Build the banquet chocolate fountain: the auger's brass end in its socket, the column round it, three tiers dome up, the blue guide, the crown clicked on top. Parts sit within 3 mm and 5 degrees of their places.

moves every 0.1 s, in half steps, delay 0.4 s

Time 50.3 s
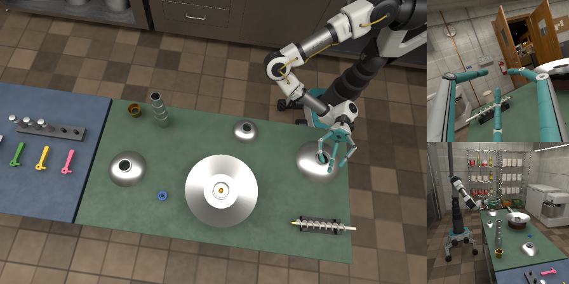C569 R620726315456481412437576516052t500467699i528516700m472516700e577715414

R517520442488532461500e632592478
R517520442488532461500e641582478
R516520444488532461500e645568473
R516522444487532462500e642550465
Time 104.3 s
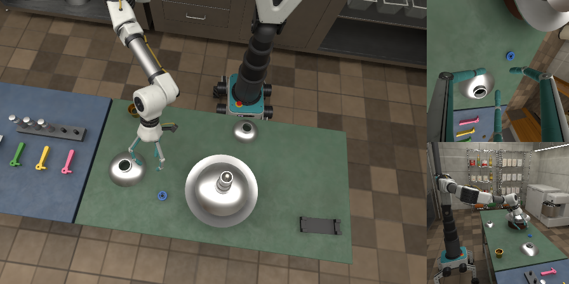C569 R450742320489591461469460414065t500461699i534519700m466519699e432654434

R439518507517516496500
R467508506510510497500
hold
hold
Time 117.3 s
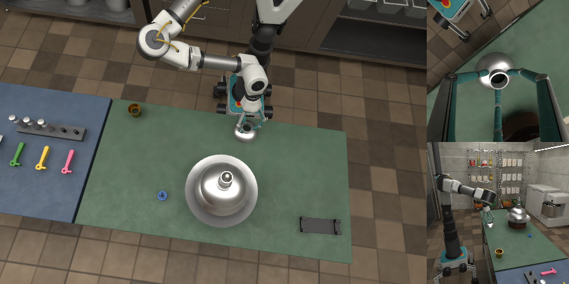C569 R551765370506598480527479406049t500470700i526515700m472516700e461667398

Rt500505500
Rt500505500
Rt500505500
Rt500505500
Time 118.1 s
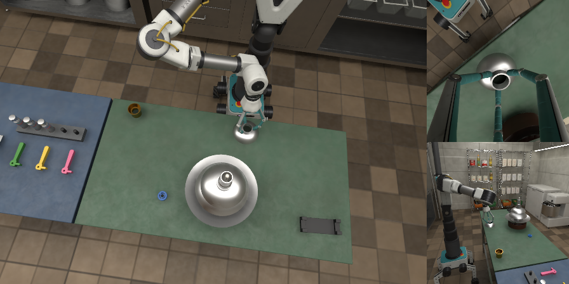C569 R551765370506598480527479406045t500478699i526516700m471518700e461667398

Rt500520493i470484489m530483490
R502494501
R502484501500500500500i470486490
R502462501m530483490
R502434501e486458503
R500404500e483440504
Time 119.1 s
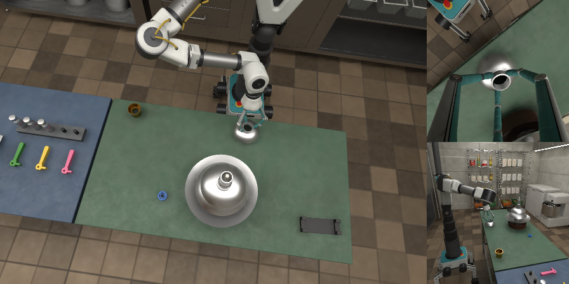C569 R551760370506598480527479406040t500482698i524514699m472516699e460665398

R479362446e478416521
R475366434e485422522
R471370428t500517494i470487489m531486490
R468374420
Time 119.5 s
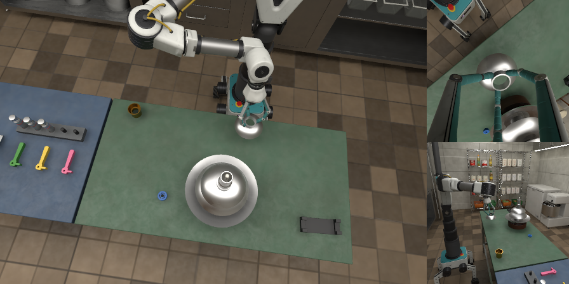C569 R550739367506598480527479406040t500482698i524514699m471516699e458653399

R467376417
R466380415499502502500
R466380413e509450504
R465382412t500517495i469488490m532487490e513452501
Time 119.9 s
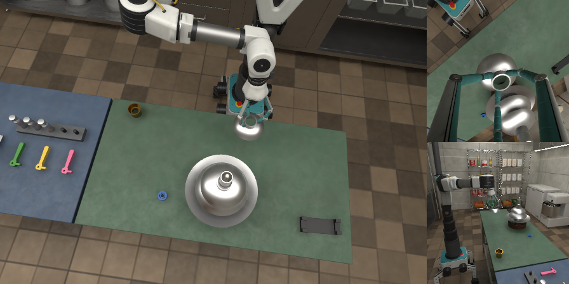C569 R545718356506598480527479406040t500482698i524514699m472516699e455640401

R464384409e519454497
R462390407
R460394402498502499500
R459402395t500516495i468488489
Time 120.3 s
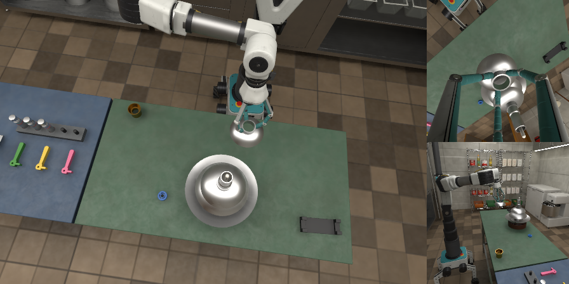C569 R540702344506598480527479406040t500483698i524514699m472516699e456632403

R457410389
R453428383e553480465
R451450376e559488461
R453484383e558500459
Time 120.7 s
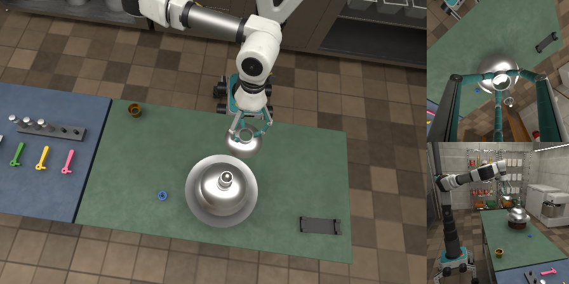C569 R533683327506598480526479406040t500483698i524515699m472517699e460625401

R458520401497502503500
R470556430
R484578461
R493582484t500515496i468489489
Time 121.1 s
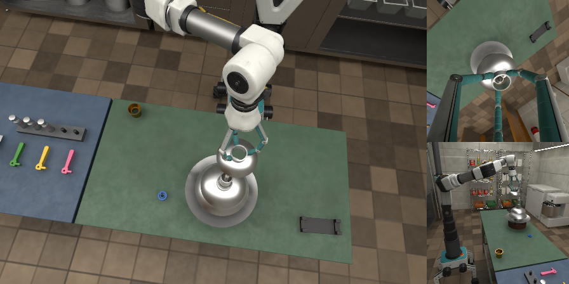C569 R526672307507598480526479406040t500483698i524515699m472517699e468621396

R498576499
R501556503
R503532503
Rt500514495m533487489
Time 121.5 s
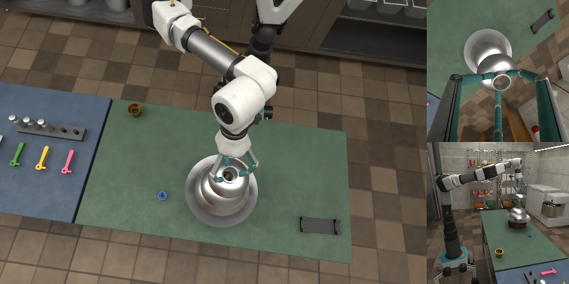C569 R521681296505598480525479405040t500483698i524515699m472517699e474625391

hold
hold
hold
R503504514e491500505
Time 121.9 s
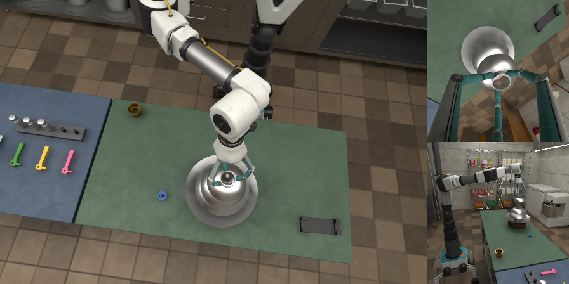C569 R520690295505598479525479406040t500483698i524516699m472517699e472630391

R503510525e483500510
R503520525
R501522518
R501520509t500513496m534488489
hold
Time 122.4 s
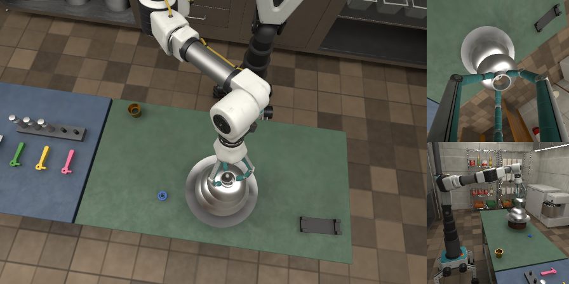C569 R521690296505598479525478406040t500483698i524516699m471517699e472630391

hold
hold
R503496503
hold
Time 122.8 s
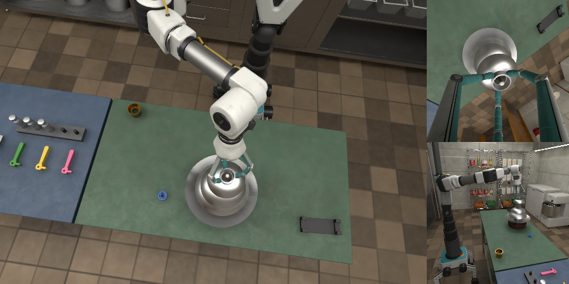C569 R521694299505598479525478406040t500483698i524516699m472517699e469631392

R503504503
R503520503
R503538503t499512496i467489488
R501548503
R501546503
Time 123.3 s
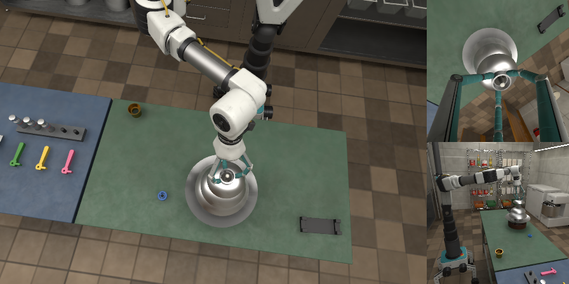C569 R521695299505598479525478406040t500483698i524516699m472518699e469631392

R502536501
R503524503
hold
R503502503t499511497m534488489
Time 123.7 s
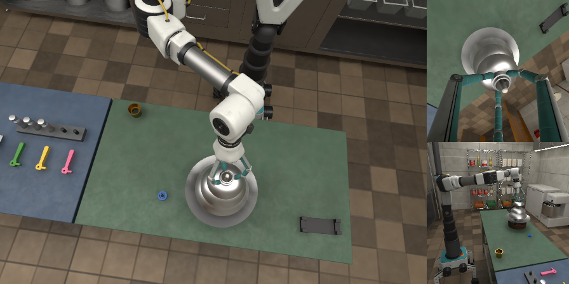C569 R520701299505598479525479406040t500483698i524516699m472518699e468634392

hold
hold
Rt500506499i483495496m518494496
R504496502t500501500i500500501m500500501
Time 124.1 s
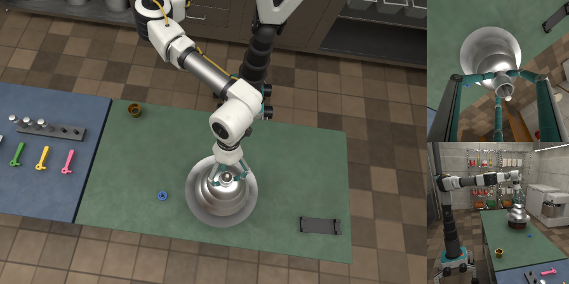C569 R520705299505598479525478406040t500483698i524516699m472518699e468637392

Rt500499500i501501500m499500500
Rt500499500i501501500m499501500
Rt500498499i501501499m499501499
Rt500498499i502501499
R501496503t500486501i507503500m494504500
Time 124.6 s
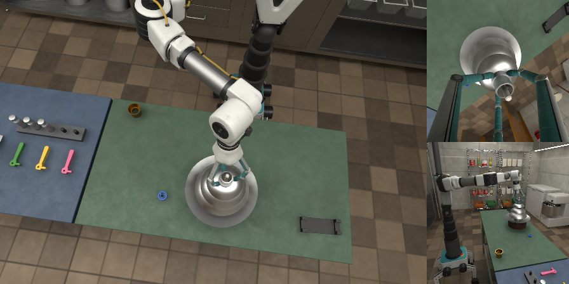C569 R520705299505598479525478406042t500482699i525516700m471518700e468637392

Rt500480501i511505500m489506500
Rt500481501i510505500m490505500
Ri505502500m495502500
Ri501500500m500499500
R502496505m502498500
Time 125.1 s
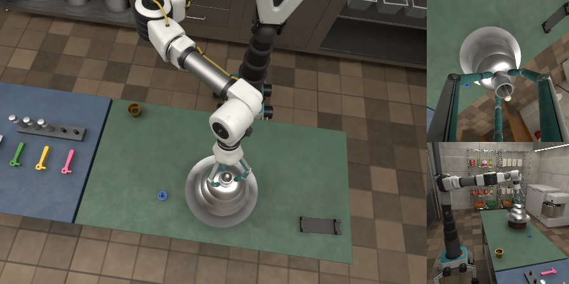C569 R521705299505598479525478406052t500476698i529518699m467520699e468637392

R499486517m503498500
R495474534m503498500e477484519
R488454556
R479442573498500499500t500503500i498498500m502499500
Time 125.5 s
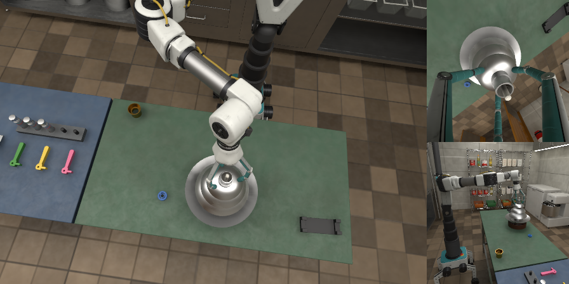C569 R521705299505598479525478406078t500457699i538522699m458525700e468637392

R457452580490504498500t500508500i493496500m506496500
R433476574478510495500t500511500i490494500m510494500
R407512557470516494500t500505500i496498500m510495500
R393544539464522492500t500504500i496497500m505498500
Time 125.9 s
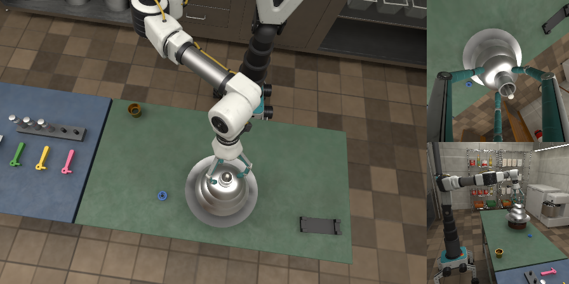C569 R520702302505598479525478406075t500457699i538522699m461522700e465634395

R388570519470524494500t500503499i496498499m503498499e418558600
R393586504476526495500t500510498i487493497m510494497e439552581
R401596490487528495500t500501500i498499500m502498500
R407602479496528494500t500497501i503502501m497501501
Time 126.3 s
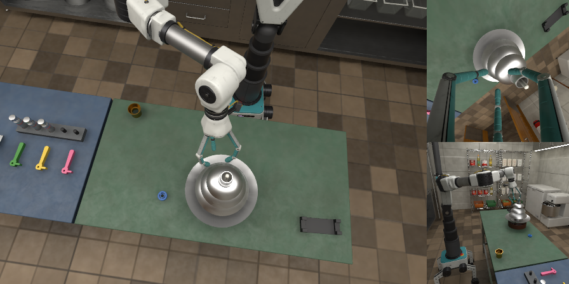C569 R510697313506595469521469407055t500467699i530517700m471517700e450635408

R413608469504528495500
R418612462510528496500
R425614456517526496500
R429616452522526498500e543526438
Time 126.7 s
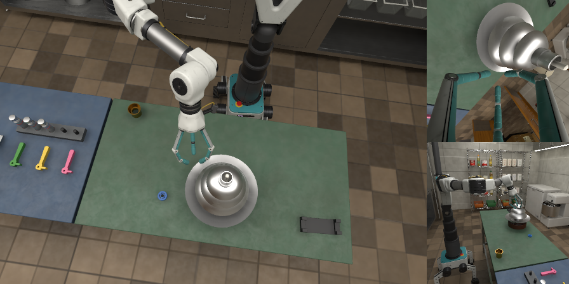C569 R493709313504590456507455411038t500474698i521512698m478513698e439643421

R433616447527526498500
R437616444529526499500
R443612444531524498500
R449604445531522498500
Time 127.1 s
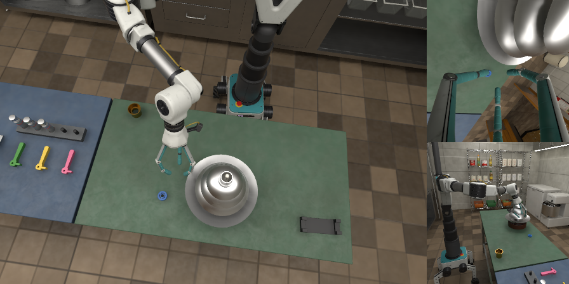C569 R479727308500591460491460409049t500469699i527516699m473515699e440649420

R461586454527520498500
R473566465520516498500
R484540481
R492518493506504500500
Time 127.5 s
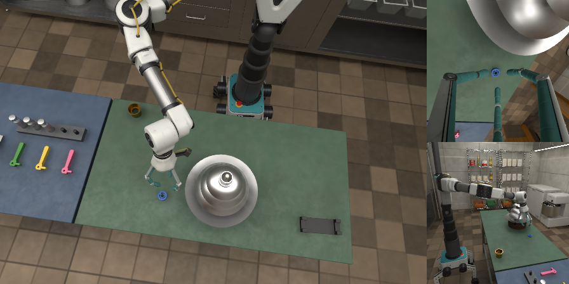C569 R468746300497597475478475406049t500469699i527516699m473515699e451654406

hold
hold
hold
hold
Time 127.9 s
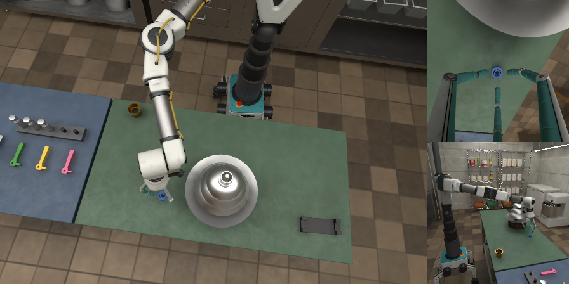C569 R462758294497599488470488406049t500469699i527516699m473515699e468662392

R503510503
R501524503497502501500
R501542503
R499548502e529534488
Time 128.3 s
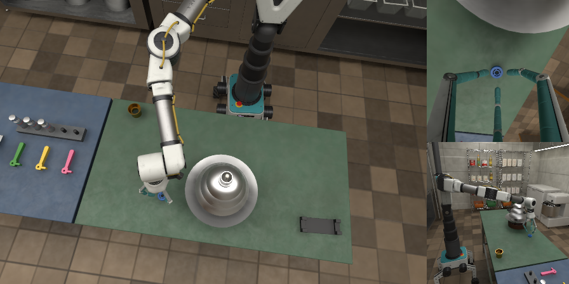C569 R462760293497599490469489406049t500469699i527516699m473515699e471664390

R501550503e534534486
R501542503499500502500t500502500i498499500m502499500
R501528503t500504500i496498500m504498500
R503514503t500504500i496498500m504498500
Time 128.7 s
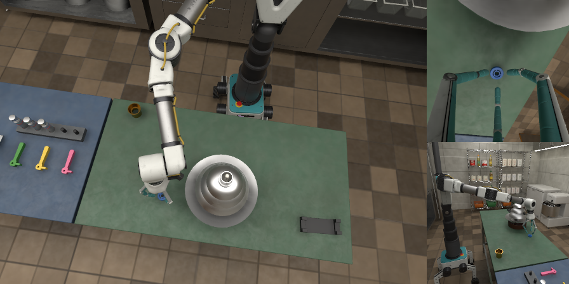C569 R461763293497599489468489406049t500469699i527516699m473515699e472665390

R502506505t500504500i496498500m504498500
Rt500504500i497498500m504498500
Rt500504500i497498500m504498500
Rt500499500i496497500m504498500
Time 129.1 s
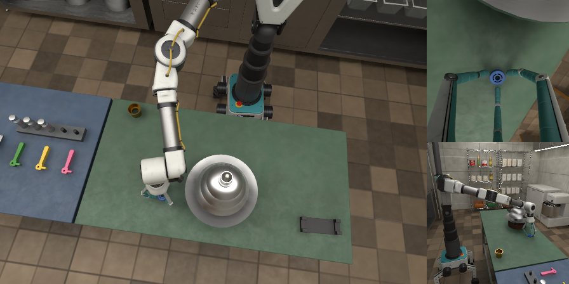C569 R461771292496599489468488406045t500471699i525515699m475514699e476670388

Rt500505499i493496498m507496498
Rt500512497i486492495m514492495
Rt500518494i480489492m520488492
Rt500516495
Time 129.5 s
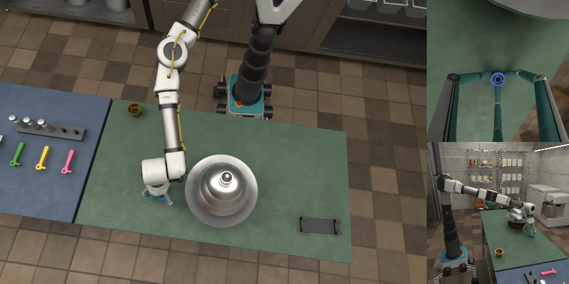C569 R461772292496599489468488406036t500476699i521513699m479512699e477671388

Ri481488493
Rm520488493
hold
hold
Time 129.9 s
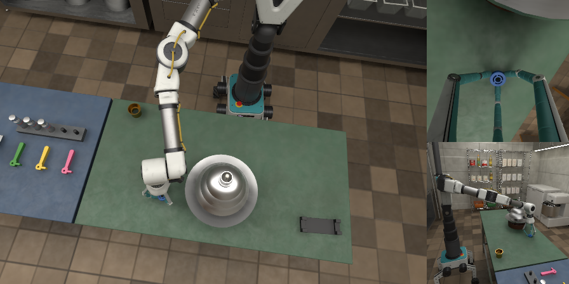C569 R461773292496599489468488406033t500477699i520512699m480511699e477671388

hold
R502494505
R503492508
hold
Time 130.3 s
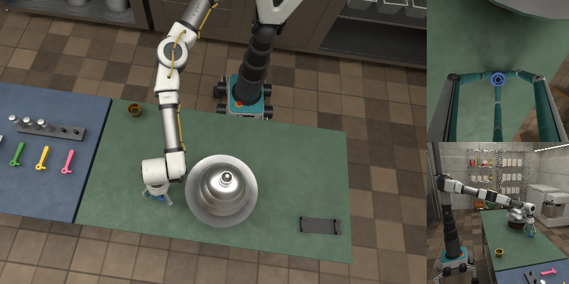C569 R461773292496599489468488406033t500478698i520512699m480511699e477671388

hold
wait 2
R502484505
R502470505
R502440505
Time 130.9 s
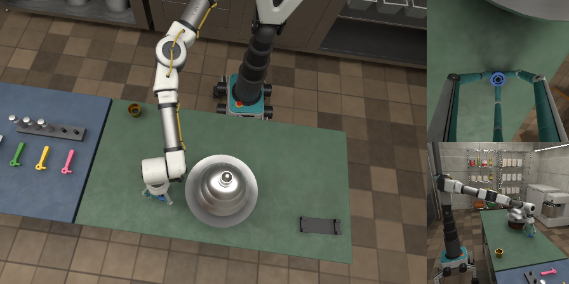C569 R461772293496599489468488406033t500478698i520512699m480511699e476670389

R505414504
R507384503
R513364505e467428512
R522352505
R532346507500498500500
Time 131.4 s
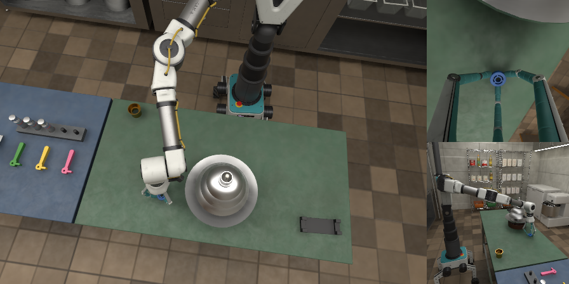C569 R461770293496599489468488406033t500478698i520512699m480511699e473668389

R545348507
R553352507t500514496i480489493m520487492
R562356506503498499500e507436499
R569358505e515434495
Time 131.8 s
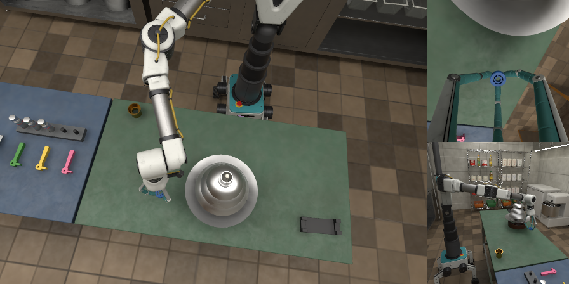C569 R462750293496599488468488406033t500478698i520512699m481511699e466657392

R576360505502496501500
R582364505
R588368506500496500500
R594374508
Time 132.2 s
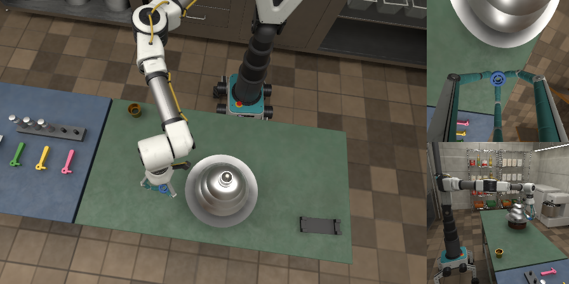C569 R468730293496599488469487406033t500478698i519512699m480511699e463646394

R603382507501496498500e544446481
R614390508e551446480
R624404508503496499500e562450476
R633422509
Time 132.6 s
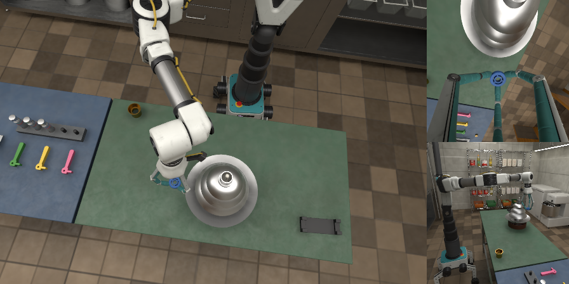C569 R482706294496599488471488405033t500478698i519512699m480511699e466636393

R633448509502496501500
R624472508
R592502507
R559522505
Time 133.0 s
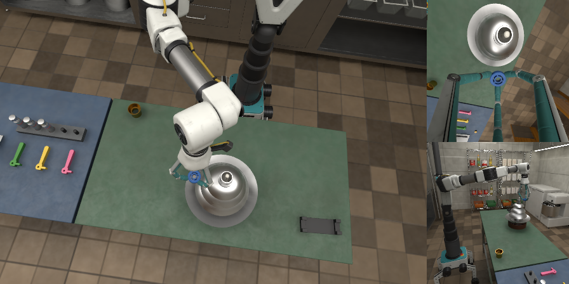C569 R498688294497599489472488405033t500478698i519512699m480511699e473627391

R526526504
hold
hold
hold
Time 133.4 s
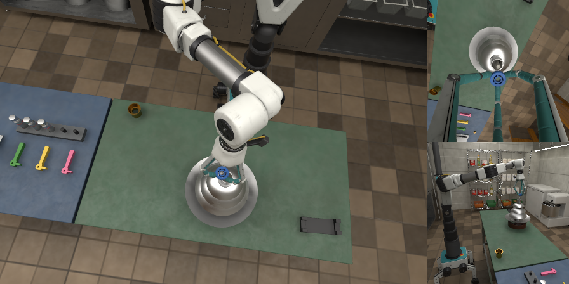C569 R518682296497599489474489404033t500478698i519512699m480511699e483624387

Ri481487493m521489492
hold
hold
hold
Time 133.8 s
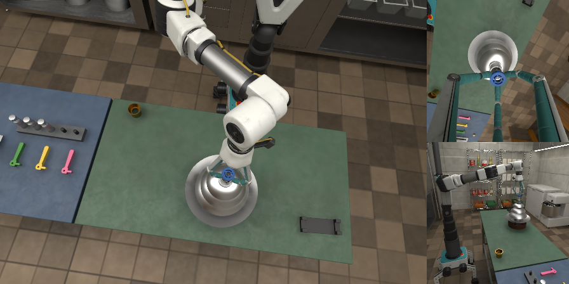C569 R521686296497599489474489404033t500478698i519512699m480511699e483626386

R502498501i479489492m519487492
hold
hold
hold
